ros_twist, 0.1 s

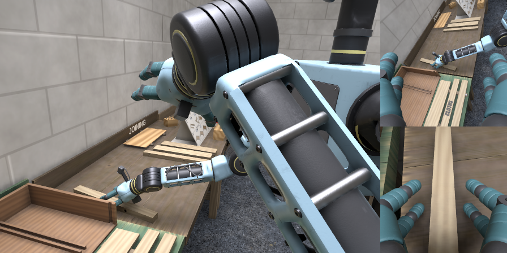R 635 -312 815, 73 -37 -58, -45 -89 0, 56, tips 19 -36 131, 19 36 131, -19 36 131, -19 -36 131. L 392 104 1291, 16 -90 -40, -95 -2 -32, 112, tips 19 66 131, 19 -66 131, -19 -66 131, -19 66 131. Base. Camera 390 516 1376, -4 -95 -31, -100 3 4

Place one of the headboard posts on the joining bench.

right_twist: {linear: {x: 0.000, y: 0.000, z: 0.000}, angular: {x: 0.00, y: 0.00, z: 0.00}}
right_gripper: {position: 0.042}
right_thumb: {thumb_x: 0.000, thumb_y: 0.122, thumb_z: 0.000}
right_index: {index_x: 0.000, index_y: -0.123, index_z: 0.000}
right_middle: {middle_x: 0.000, middle_y: -0.123, middle_z: 0.000}
right_ring: {ring_x: 0.000, ring_y: 0.123, ring_z: 0.000}
left_twist: {linear: {x: 0.000, y: 0.000, z: 0.000}, angular: {x: 0.00, y: 0.00, z: 0.00}}
left_gripper: {position: 0.112}
left_thumb: {thumb_x: 0.000, thumb_y: 0.000, thumb_z: 0.000}
left_index: {index_x: 0.000, index_y: 0.000, index_z: 0.000}
left_middle: {middle_x: 0.000, middle_y: 0.000, middle_z: 0.000}
left_ring: {ring_x: 0.000, ring_y: 0.000, ring_z: 0.000}
cmd_vel: {linear: {x: 0.000, y: 0.000}, angular: {z: 0.00}}
